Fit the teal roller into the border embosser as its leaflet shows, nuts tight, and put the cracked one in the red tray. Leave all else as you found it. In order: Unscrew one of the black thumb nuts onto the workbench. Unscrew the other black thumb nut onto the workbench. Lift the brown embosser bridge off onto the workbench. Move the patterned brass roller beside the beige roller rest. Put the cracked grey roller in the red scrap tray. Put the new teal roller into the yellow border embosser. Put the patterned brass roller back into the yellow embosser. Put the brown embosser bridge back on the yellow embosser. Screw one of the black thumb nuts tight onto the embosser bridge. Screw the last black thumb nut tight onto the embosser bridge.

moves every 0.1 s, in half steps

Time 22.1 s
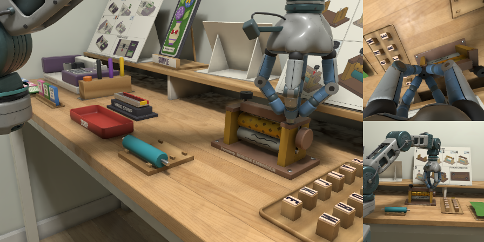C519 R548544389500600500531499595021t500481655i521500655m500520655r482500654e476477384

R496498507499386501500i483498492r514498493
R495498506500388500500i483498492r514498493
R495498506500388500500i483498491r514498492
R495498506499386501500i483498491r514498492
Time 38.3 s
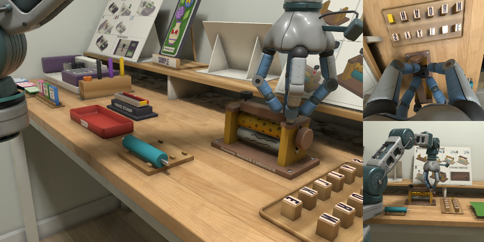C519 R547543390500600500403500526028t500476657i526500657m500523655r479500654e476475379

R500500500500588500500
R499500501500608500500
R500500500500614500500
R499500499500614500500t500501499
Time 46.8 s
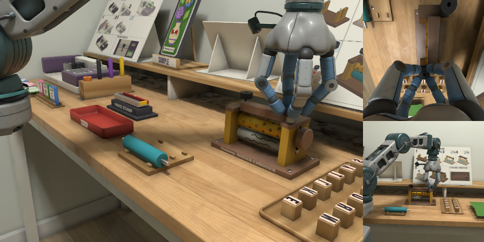C519 R548544389500600500600500499022t500480656i522500657m500521656r481500656e476480386

R498498509500390500500i479499489m502481490r517499491
R498498509500386500500i479499489m502481490r517499491
R498498509500386500500i479499489m502481490r517499491
R498498509500394500500i479499489m502481490r517499491e501498499
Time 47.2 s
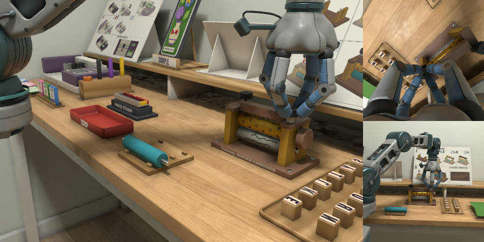C519 R548543389500600500568500573022t500480656i522500657m500521656r481500656e476478384

R496496507501434501500i479499489m502481490r517499491e499504501
R495492509501474501500i479499489m502482490r517499491e499502501
Ri479499489m502482490r517499491e496498502
Ri479499489m502482490r517499490
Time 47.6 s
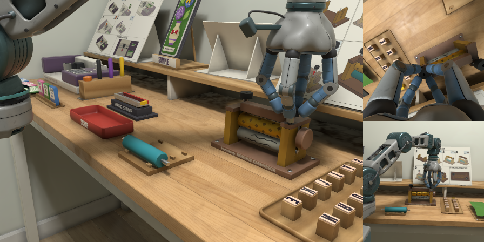C519 R548543389500600501552500585022t500480656i522500657m500521656r481500656e476479384

Ri479499489m502482490r517499490
Ri479499489m502482490r517499490
Ri479499489m502482490r517499490
R495496506i479499489m502482490r517498490
R495498506i480499489m502482490r518498490
Ri480498489m502482490r517498491
R496498507i480498489m502482490r517498491
Ri480498490m502482490r517498491
Ri480498489m501482490r517498491
R495498509500494500500i480498489m501482490r517498491
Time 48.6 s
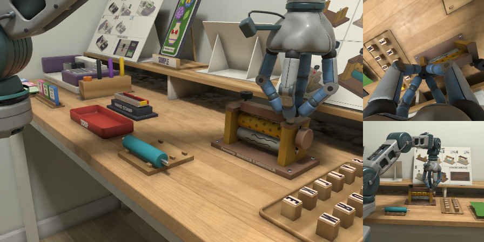C519 R548543389500600501552500586022t500480656i522500656m500520655r481500655e476479384

R495498509500454500500i480498489m501482490r517498491
R496498507500412500500i480498489m501482490r517498491
R495498506500392500500i480498490m501482490r517498491
R495498506500386500500i480498489m501482490r517498491
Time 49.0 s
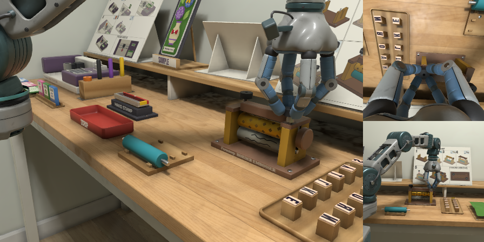C519 R548543390500600500492500600022t500480656i522500656m500520655r481500655e476478383

R495498506500386500500i480498489m501482490r517498491
R495498506500394500500i480498489m501482490r517498491
R493494505500434500500i480498489m501482490r517498491
R494492503500476500500i479498489m501482490r517498491
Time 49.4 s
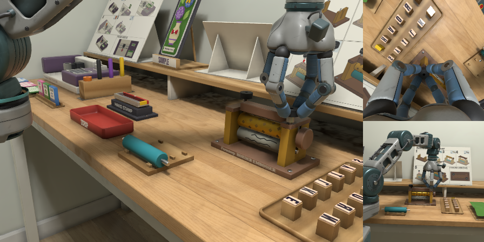C519 R548543390500600500437500578022t500479656i522500656m500520655r481500655e476477382

R494492503i479498489m501482490r517497491
Ri479498489m501482490r517497491
Ri479497489m501482490r517497491
Ri479497489m501482490r517497491
Ri479497489m501482490r517497491
R494496503i479497489m501483490r517497491
R494498503t500509496i484498493m501487494r513498494
R494498503t500503499i495499498m500495498r504499498
Rt500499500i501500500m500501500r499500500
Rt500497500i503500500m500503500r497500500
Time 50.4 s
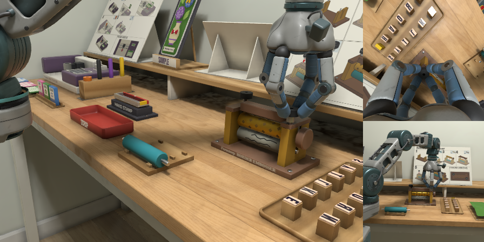C519 R548543390501600500436500576024t500478657i523500657m500521656r480500656e476476382

Rt500497500i503500500m500504500r497500500
Rm500502500
Rt500500499i501500500
hold
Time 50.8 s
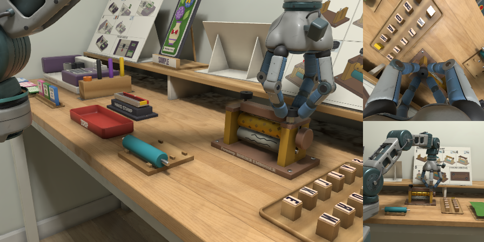C519 R547543390500600500436500577031t500474657i526500657m500524656r477500656e476476382

R500500500499508501500t500501499
R500500500500546500500
R500500500500588500500
R500500500500608500500
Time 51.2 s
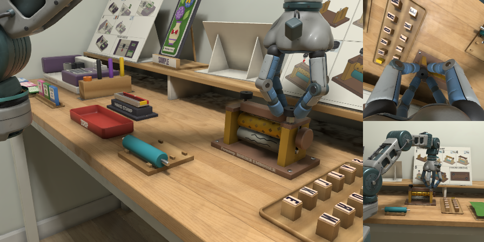C519 R547543390500600500464500593030t500475656i526500657m500524656r477500656e476477383

R500500500500612500500
R500500500500614500500
R499500501500614500500
R499500499500614500500
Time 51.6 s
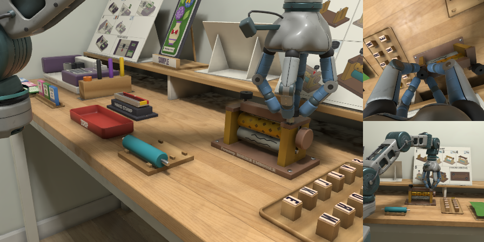C519 R548543390500600500545500589030t500475656i526500657m500524656r476500656e476478384

R499500499500612500500r501500499
R500500500500612500500
R500500500500612500500
R500500500500612500500r502500499
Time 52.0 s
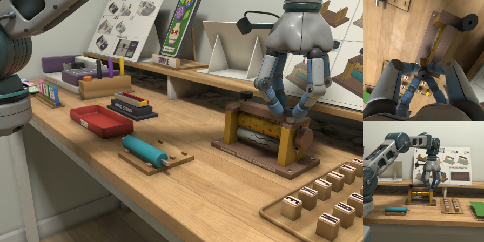C519 R548543390500600500599500516030t500475656i526500657m500524656r476500656e475479386

R499498501500612500500
R499500501500614500500
R500500500500614500500r502500499
R500500500500612500500m500498499
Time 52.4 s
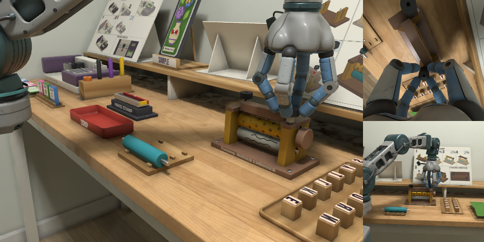C519 R547543390500600500578500437030t500475656i526500657m500524656r476500655e475481387

R500500500501612499500e500504500
R499500501500612500500
R499498499500612500500m500497499
R500500500500612500500r499500500e500506503
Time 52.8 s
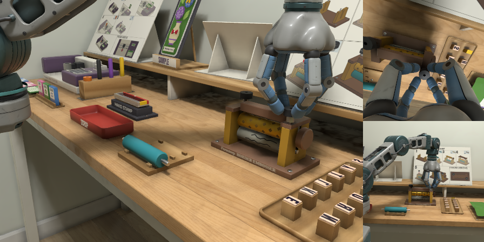C519 R548543390500600500506500400030t500475656i526500657m500524656r478500655e475483388

R499500501500614500500m500497499
R499500501500614500500r499500501e501526517
R501500501500612500500m500499500
R501500501500610500500
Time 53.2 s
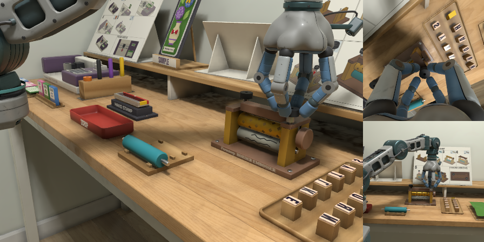C519 R547543390500600500430500428029t500475656i526500657m500523655r476500656e476488391

R500502500499602499500
R499502499499564499500
Rt500499500m500501500r499500500
R499500499499504501500t500498501i501500500m500503501r498500501
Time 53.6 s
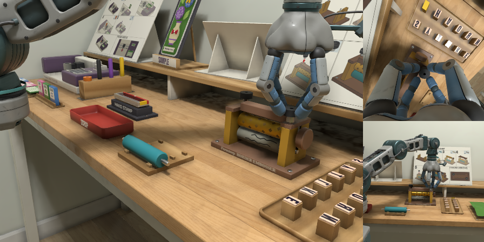C519 R547543390501600500408501460029t500475656i526500657m500523655r476500656e477488392

R500500500t500502501i496500500m500500502r501500501
Rr501500502
Rt500504500m500498501r502500501
Rt500504500i501500500m500496500r504500500
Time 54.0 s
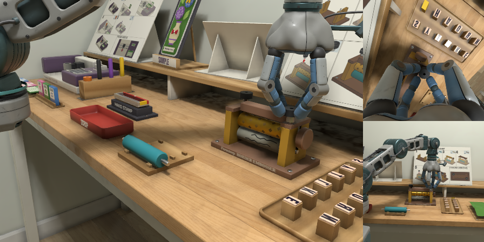C519 R547543390500600500408500461026t500477657i524500658m500523657r477500657e477486392

Rt500501500i497500499m500498499r502500499
Rt500504498i490500496m500492496r508500496
Rt500508495i484500493m500486493r513500493
Ri484500493r512500494
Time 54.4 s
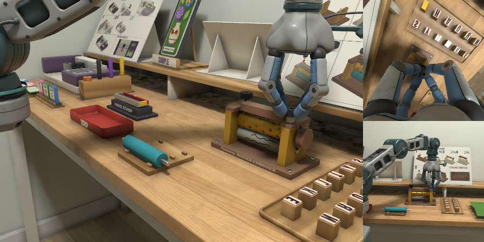C519 R548544390500600499408500460021t500480656i522500657m500520656r482500655e477486392

hold
Rr509500496
Rt500508496i483500492m500486493r511500494
Rt500510495i481500490m500484491r513500493
Rt500511495i479500489m500482490r516500492
hold
Rr515500492
R499498501500492500500
R499498501500452500500
R500498500501410499500
